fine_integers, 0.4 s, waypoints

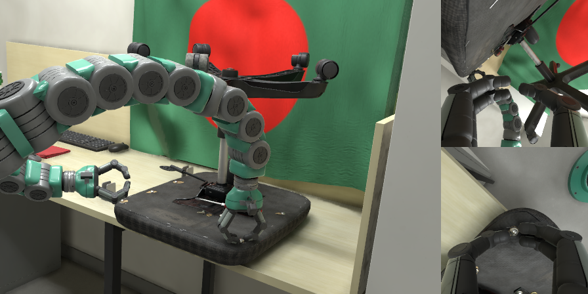R 655 -583 65, 0 0 -100, -62 79 0, 12, tips 0 -15 130, 12 14 130, -12 14 130. L 680 -235 152, 58 -82 1, 58 42 70, 11, tips 0 15 130, 12 -13 131, -12 -14 131. Camera -406 -931 591, 90 36 -25, 39 -92 7
65509,-58281,6483,10250,-29693,-61,1212,0,-1538,12963,1152,1371,13011,-1152,1397,13045,68046,-23530,15234,11915,10169,-1433,1104,0,1474,12966,1152,-1329,13052,-1152,-1350,13100

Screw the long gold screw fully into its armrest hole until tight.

65783,-58377,6683,4119,-31149,-60,503,0,-1300,12964,1151,980,13010,-1152,566,13053,68057,-23497,15238,11892,10183,-1454,1020,0,1484,12970,1152,-1356,13067,-1152,-1363,13094
